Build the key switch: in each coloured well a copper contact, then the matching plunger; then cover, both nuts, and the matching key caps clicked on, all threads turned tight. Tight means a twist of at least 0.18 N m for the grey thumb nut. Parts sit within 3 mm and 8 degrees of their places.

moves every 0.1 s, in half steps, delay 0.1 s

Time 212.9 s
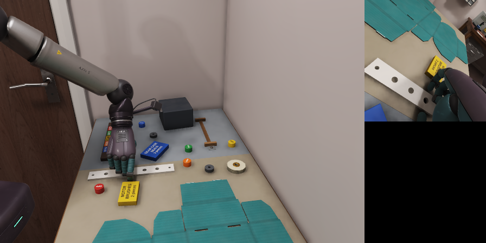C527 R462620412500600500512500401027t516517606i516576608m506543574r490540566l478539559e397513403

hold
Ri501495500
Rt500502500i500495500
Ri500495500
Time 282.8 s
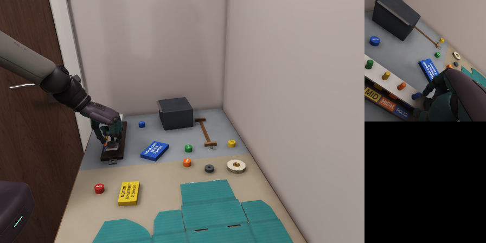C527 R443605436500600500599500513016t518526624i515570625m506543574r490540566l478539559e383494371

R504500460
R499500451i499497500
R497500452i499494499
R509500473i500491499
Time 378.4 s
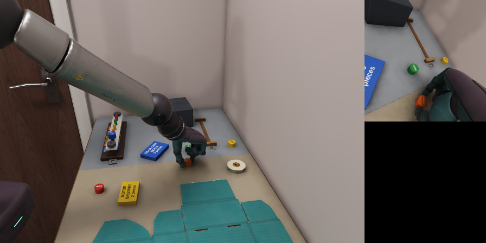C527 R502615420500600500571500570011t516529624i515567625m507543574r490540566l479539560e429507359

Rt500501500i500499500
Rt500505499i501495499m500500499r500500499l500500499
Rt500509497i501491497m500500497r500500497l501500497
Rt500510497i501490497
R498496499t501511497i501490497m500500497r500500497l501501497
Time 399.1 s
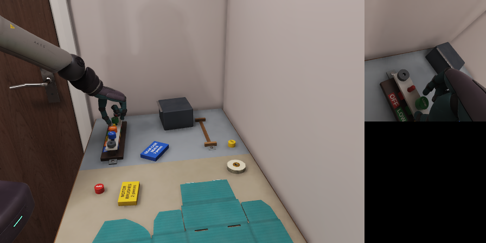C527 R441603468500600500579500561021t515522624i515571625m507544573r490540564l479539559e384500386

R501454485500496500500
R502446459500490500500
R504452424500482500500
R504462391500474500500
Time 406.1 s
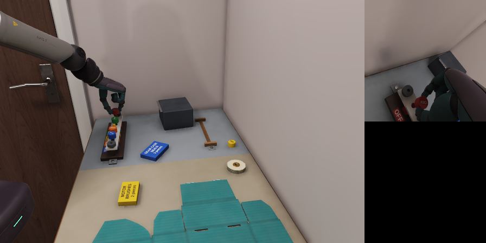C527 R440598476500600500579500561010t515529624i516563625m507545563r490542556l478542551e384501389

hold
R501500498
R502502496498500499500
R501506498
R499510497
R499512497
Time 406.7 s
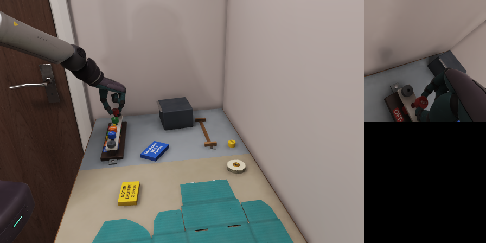C527 R440598476500600499579500561010t515529624i516563625m507545563r490542556l478542551e384502390

R499512497t502510498r500501500
R499512497
R498512499
hold
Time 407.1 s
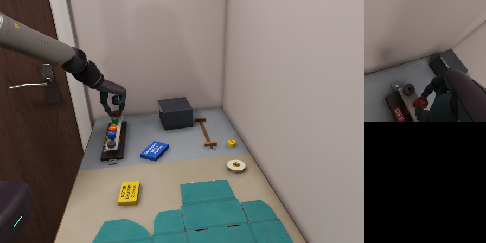C527 R440600476500600499579501561010t516529624i516563625m507545563r490542556l478542551e383502391

hold
hold
hold
R499502497t501514496i501488496l500500501
R499504497t502524492i503478492m500500501r500500501
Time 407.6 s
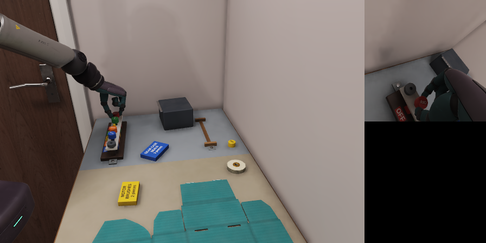C527 R440602476500600499579500561010t516529624i516563625m507545563r490543556l478542551e383503391

R499508497t503530488i505472488
R501510498t503530487i506471487r500500499
R501512498t503530487i506470487
R499514497t502529488m500500499l501500499
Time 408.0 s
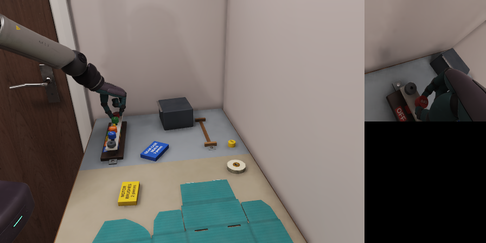C527 R440602476500600499579500561008t517531624i515562625m507545563r490543557l478542552e383503392

R499514497
hold
R499506497
R499500497
R499498497
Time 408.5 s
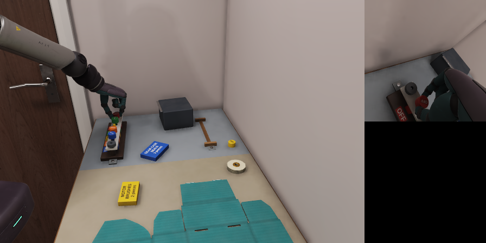C527 R440603476500600500579500561008t517531624i515562625m507545563r490543556l478542551e383503392

hold
R499500497
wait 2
Rt501516495i503484495
Rt499500500i500499500
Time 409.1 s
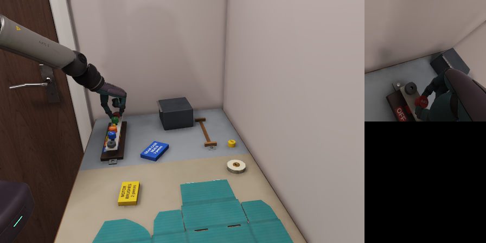C527 R440603476500600499579500561008t517531624i515562625m507545563r490543556l478542551e383503392

Rt500498500i500502500
Rt500496500i500504500
Rt500493500i500507500m500500502r500499502l500499501
Rt499493500i500507500m500499507r500498506l501497503
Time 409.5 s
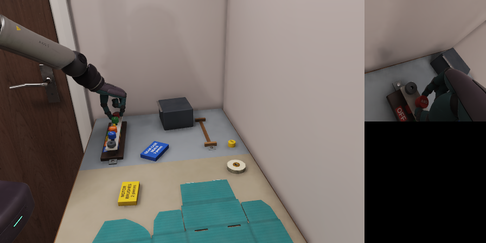C527 R440603476500600499579501561013t517527624i515566625m507545563r490542556l478542551e383503392

Rt499496500i500504500m499499508r500499505l500499504
Rm499499507r500499503l500499503
Rm500500505r500500502l500499505
Rm500500502r500500502
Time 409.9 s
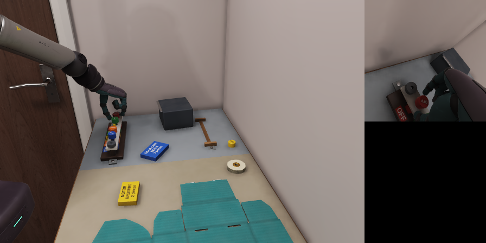C527 R440603476500600499579501561021t516522624i515572625m506543571r490541561l478540555e383503392

Rm500500502r500500502l501500504
Rt499501500r500500502
R499490497r500500502
R499470497r500500502
R513452495498498499500
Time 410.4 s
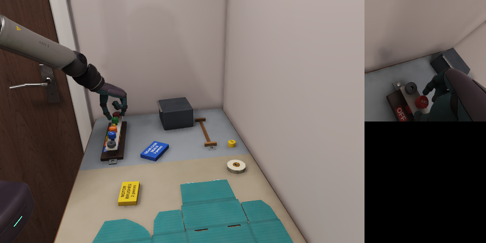C527 R440603476500600499579501561020t515522624i515572625m506543574r490541564l479539560e383503392

R537438489494496495500
R570440479490492493500
R602448467486488489500
R627462459485486486500
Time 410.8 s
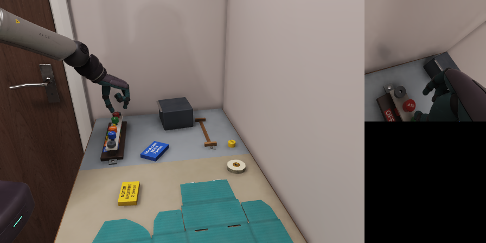C527 R445594475502600496578501562020t515523624i515572625m506543574r490541565l479539560e386501388

R638472454483484485500
R643482454484484483500
R643486452484484483500
R643494452484484483500
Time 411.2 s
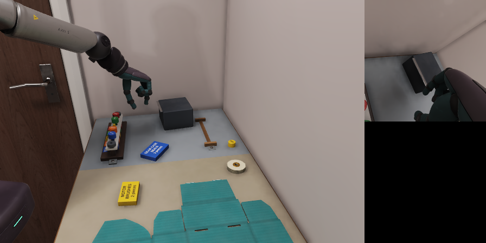C527 R463589469509599489573501568020t515523624i515572625m506543574r490541565l479539560e395502387

R645498453485484481500
R645504453485484481500
R645508453485486480500
R643516452487486480500
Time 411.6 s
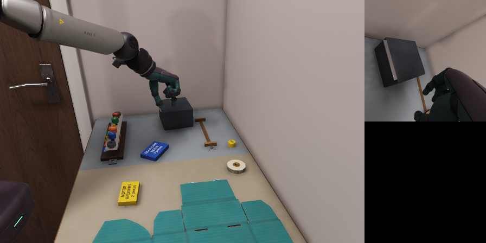C527 R491588461522596480566501575020t515523624i515572625m506543574r490541565l479539560e407505388

R642522451487484480500
R640530450487484480500
R637540451487484480500
R626552456487486480500
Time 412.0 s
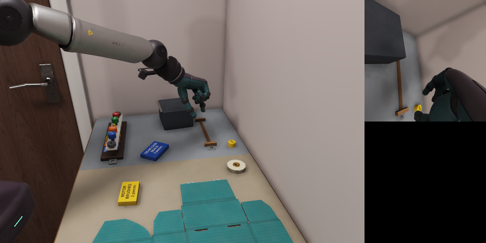C527 R515592453533591475559500580020t515523624i515572625m506543574r490541565l479539560e420512388

R610566462489486481500
R583570471491488482500
R553566479494490486500
R526550488
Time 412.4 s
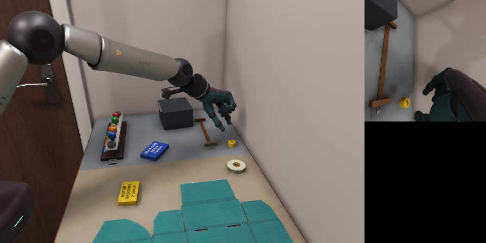C527 R534602447544585472553500585020t515523624i515572625m506543574r490541565l479539560e432522388

R510528494498496495500
hold
hold
hold
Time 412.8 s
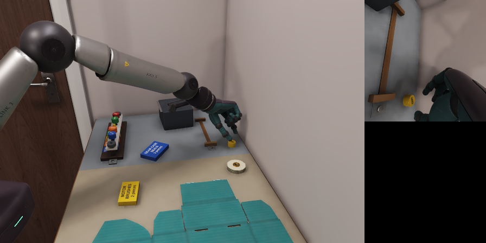C527 R538608445548583472550500586020t515523624i515572625m506543574r490541565l479539560e435525390

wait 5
R496496498
hold
hold
R498512499
R498524499
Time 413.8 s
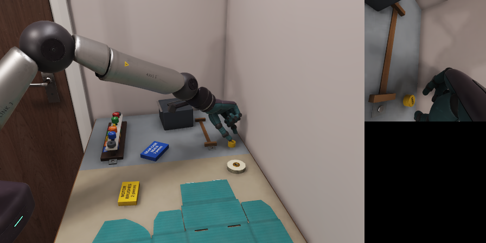C527 R538608445549583472550500586020t515523624i515572625m506543574r490541565l479539560e435525390

R496532498
R496528498
R496522498
R498520499
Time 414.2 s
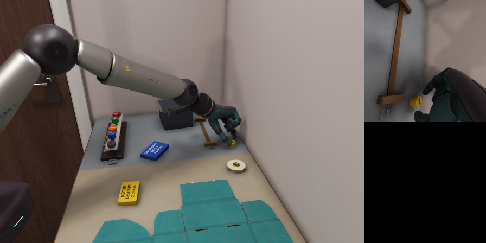C527 R538612445548583472550500586020t515523624i515572625m506543574r490541565l479539560e435527391

R498514499
R498508499
hold
hold
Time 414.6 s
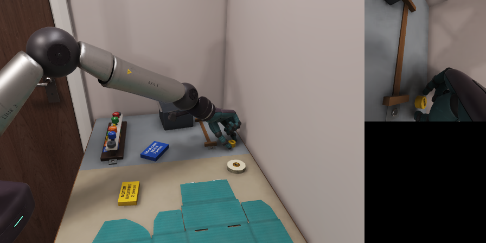C527 R538615445549583472550500586020t515523624i515572625m506543574r490541565l479539560e436528392

hold
Rt500504500i500495500
hold
Ri500495500
Rt500503500i500495500
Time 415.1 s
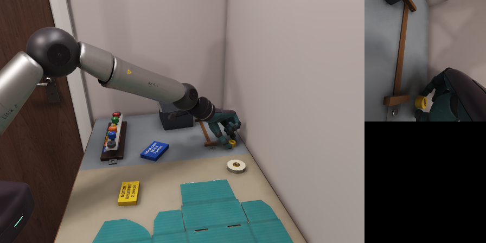C527 R538615445549583472550500586014t515526624i515567626m506543574r490541565l479539560e436528392

Rt500503500i500495500
Rt500503500i500495500
Rt500501500i500498499
Rt501505499i501494498m500500499r500500499l500500499
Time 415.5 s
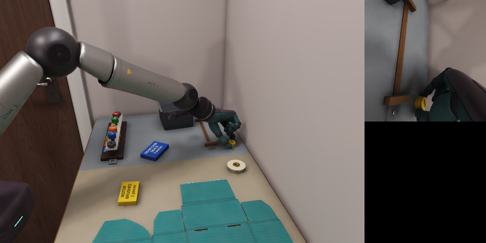C527 R538615445549583472550500586011t515527624i515564626m506543574r490541565l479539560e436528392

Rt501509498i501490497m500500497r500500497l500500497
Rt501511497i501489497l501500497
Rt501512497m500500497r500500497
Rm500500497r500500497l501501498
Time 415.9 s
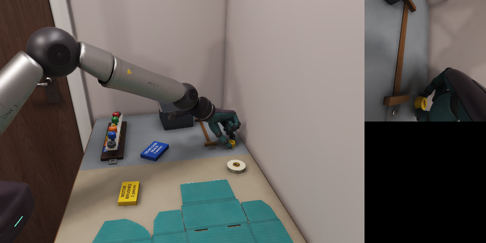C527 R538615445549583472550500586010t515528624i515562625m506543572r490540563l479539557e436528392

Rm500500497l500500498e509502491
Rm500500497r500500497l500500498e516502481
Rm500500497l500500498e522502473
Rm500500497r500501497l500501498e524502469
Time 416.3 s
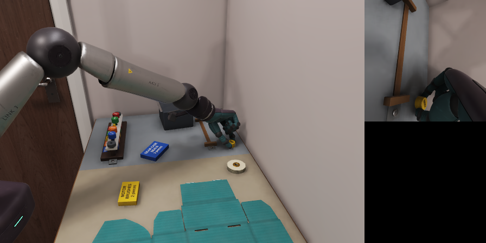C527 R538615445548583472550500586010t515528624i515562625m506544568r490540559l479540555e437528391

Re526504468
R499494497m500500497l500501498e525504467
R498484499e518500473
R494466499498502499500m500501498r499501499e505490480
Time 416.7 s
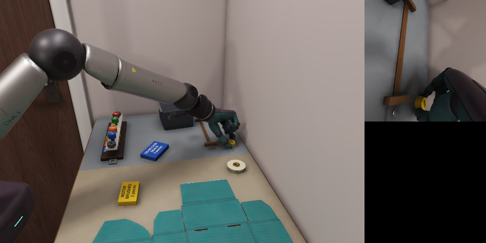C527 R538615445548583472550500586010t515528624i515562625m507544564r490541557l478541552e440528386

R484442501498504499500
R464422505500508500500
R431414509500512500500
R402418515500514500500
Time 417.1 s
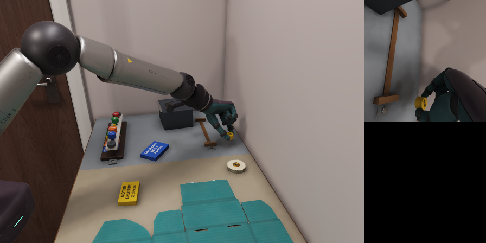C527 R535606446548583470553500585010t515528624i515562625m507545563r490542556l478541552e439525383

R379430517500516500500
R367444518500516500500
R358456518500516500500
R355466519500516500500
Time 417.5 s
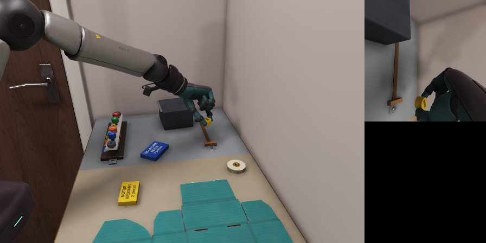C527 R516595449545583466559500580010t515528624i515562625m507545563r490542556l478541552e424513385

R353476520500516500500
R353482520500516500500
R351488519500516500500
R351492519500516500500
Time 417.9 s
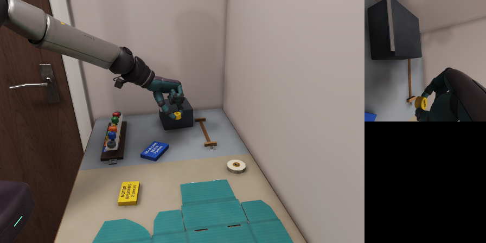C527 R492592452542583463566500575010t515528624i515562625m507545563r490542556l478541552e408505387

R350496521500516500500
R352502522500516500500
R353506520500516500500
R357514520499516502500
